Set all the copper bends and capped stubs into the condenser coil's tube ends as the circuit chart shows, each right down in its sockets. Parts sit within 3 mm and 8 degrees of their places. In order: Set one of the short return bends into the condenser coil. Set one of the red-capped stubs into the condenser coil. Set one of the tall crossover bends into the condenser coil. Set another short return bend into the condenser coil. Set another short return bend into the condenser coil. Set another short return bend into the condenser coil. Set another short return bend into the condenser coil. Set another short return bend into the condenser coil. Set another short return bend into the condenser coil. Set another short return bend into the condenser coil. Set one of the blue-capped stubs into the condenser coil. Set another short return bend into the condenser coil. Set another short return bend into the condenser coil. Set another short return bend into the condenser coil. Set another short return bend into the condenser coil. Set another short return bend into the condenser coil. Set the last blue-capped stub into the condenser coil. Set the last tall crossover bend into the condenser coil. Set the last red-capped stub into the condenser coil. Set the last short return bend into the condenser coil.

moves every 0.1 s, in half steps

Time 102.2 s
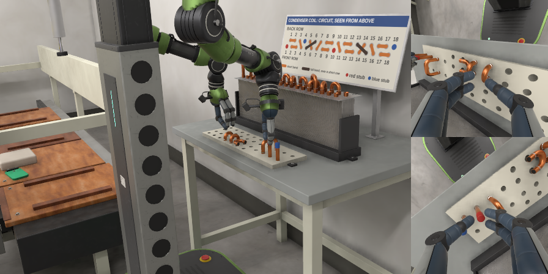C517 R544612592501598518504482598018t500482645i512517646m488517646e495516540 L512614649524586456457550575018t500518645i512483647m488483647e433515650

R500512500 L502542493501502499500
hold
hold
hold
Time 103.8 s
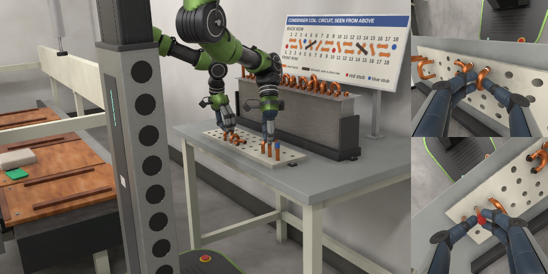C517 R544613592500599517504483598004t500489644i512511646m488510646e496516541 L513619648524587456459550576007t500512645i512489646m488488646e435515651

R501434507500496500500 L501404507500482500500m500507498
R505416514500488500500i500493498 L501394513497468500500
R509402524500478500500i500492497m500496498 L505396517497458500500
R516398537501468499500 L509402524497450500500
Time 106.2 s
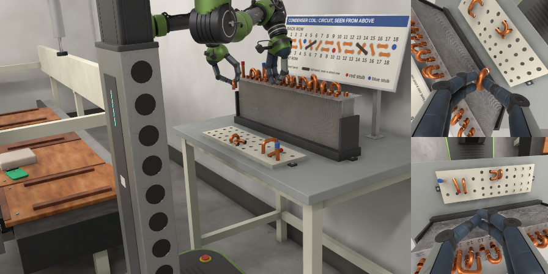C517 R554569615492598517454481587000t500495645i512504646m488504646e504517549 L521575666551585485418553524007t500512645i512489646m488488646e426512643

Rt500498500i500503500m500502500 L501466507500496500500
Rt500491500i500509500m500509500 L509446522500484500500
Rt500488501i500512501m500512501 L518440537499472499500
Ri500510501m500511501 L526442555500460497500
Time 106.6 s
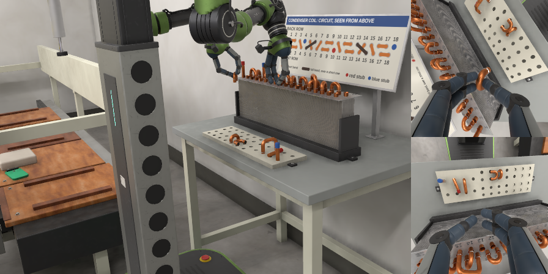C517 R554569615492598517454481587010t500486645i512513646m488513647e504517549 L523568670552585489417553517007t500512645i512489646m488488646e427512643

Rm500506500 L532452566500452497500
Rt500498500 L536464573500448497500
L537474578500448497500
L538482579501448499500
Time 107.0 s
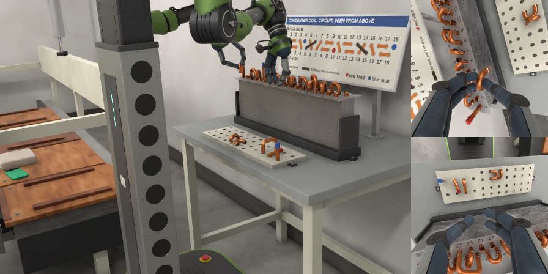C517 R554569615492598517454481587017t500482646i512517647m488516646e504517549 L529562681554584503416554494007t500512645i512489646m488488646e435515643

L537490581501448499500
L537500581501448499500
L537508581501448499500
L535520576501452499500
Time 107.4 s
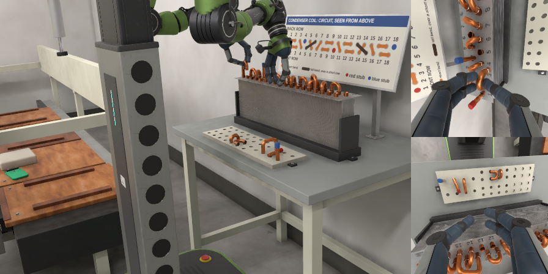C517 R554569615492598517454481587017t500482646i512517647m488517646e504517549 L534562693552584517420555474007t500512645i512489646m488488646e444517647

L533530571501460499500
L524538552501474499500
L514538530501486499500
L504528513
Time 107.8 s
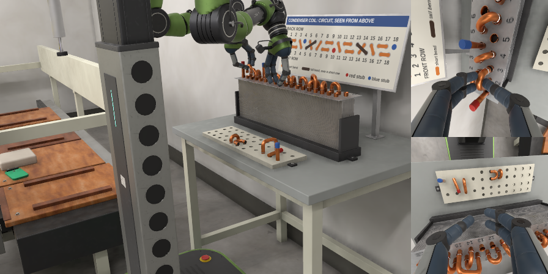C517 R555569615492598517454481587017t500482646i512517647m488517646e504517549 L539568703549583526426555461007t500512645i512489646m488488646e451517650

hold
hold
L499500499t500492497m500508497
hold
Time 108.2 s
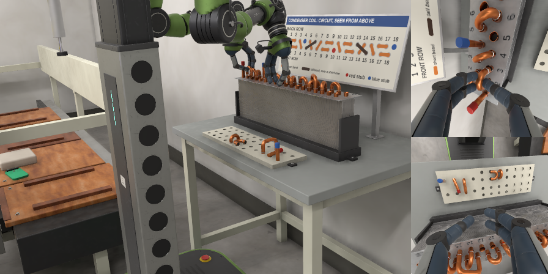C517 R554569615492598517454481587017t500482646i512517647m488517646e504517549 L539569703549583527427556461006t500512645i512489646m488489646e451517650

hold
L501500499500500503500
L503502500
L503506500501500504500
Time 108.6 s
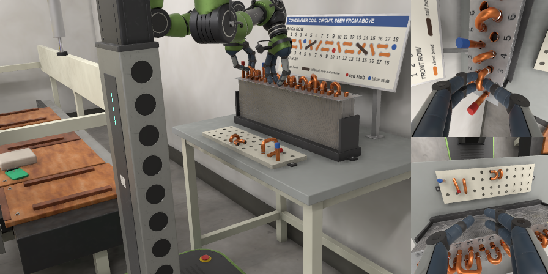C517 R554569615492598517454481587017t500482646i512517647m488517646e504517549 L540570703548584527426555461006t500512645i512489646m488489646e452517650

L500510500
L499512499
L499514499
L499514499
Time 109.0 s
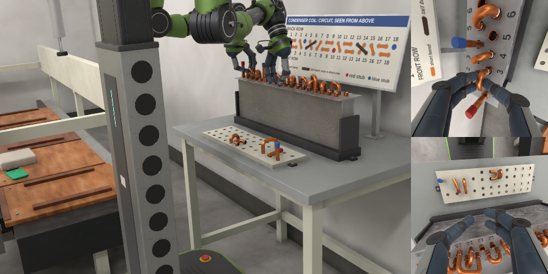C517 R554569615492598517454481587017t500482646i512517647m488517646e504517549 L540571703547584527426554461006t500512645i512489646m488489646e452517651

L499512499
L499508499
hold
hold
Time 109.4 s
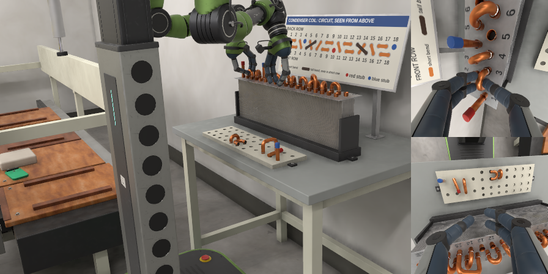C517 R554569615492598517454481587017t500482646i512517647m488517646e504517549 L540573703547584527426554461006t500512645i512489646m488489646e452517651

hold
L497500497t500496499i500504499m500504499
L494500497t500501500i500501500m500501500
Lt500502500i500499500m500499500
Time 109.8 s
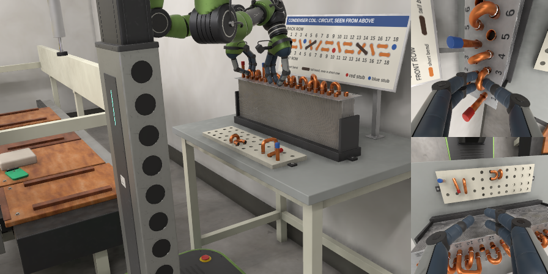C517 R554569615492598517454481587017t500482646i512517647m488517646e504517549 L540573703547584527426554461008t500513645i512488647m488488647e452517651

R499498499 L494496497t500503500i500497500m500497500
R497492497501500499500 L493482496t500503500i500496500m500496500
R496484496504500496500 L489464491500502500500
R496476490 L485442475500508500500
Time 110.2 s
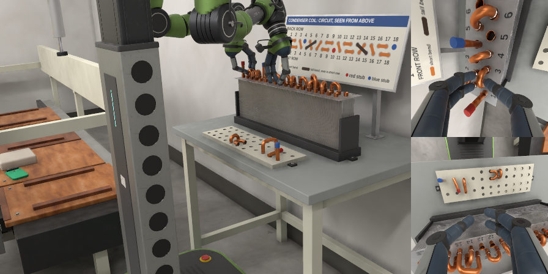C517 R554568615493598518454481586017t500482646i512517647m488517646e503517549 L538570702547584527425554461015t500517645i512484647m488484647e451517650

R496470481506498497500 L482430457499514501500t500501500
R495466469503496497500 L477444437499526501500i500499500m500499500
R495466453501492499500 L473470424497538503500
R492476439496486501500 L470498418497546503500
